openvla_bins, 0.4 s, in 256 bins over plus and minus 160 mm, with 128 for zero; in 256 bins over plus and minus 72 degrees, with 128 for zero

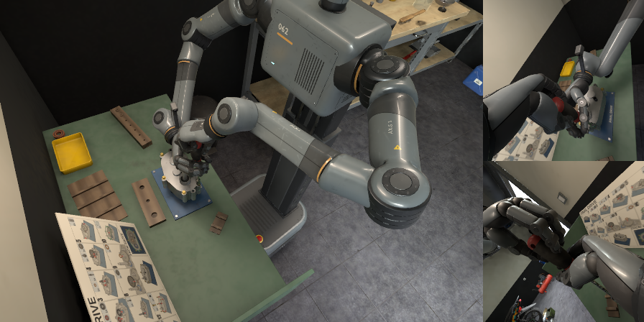R -107 5 858, 92 35 -14, -37 75 -55, 4, tips 17 37 123, 24 57 125, 6 57 125, -14 57 121. L -128 -35 818, -10 57 82, 96 28 -7, 26, tips 17 -26 123, 25 -68 124, 6 -68 125, -14 -43 56. Base. Camera 1807, 10 -57 -82

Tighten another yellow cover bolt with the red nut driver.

129 128 129 128 128 128 9 128 128 128 128 128 128 128 128 128 128 128 128 128 128 129 127 133 135 30 128 128 128 128 128 128 128 128 128 128 128 128 128 128 128
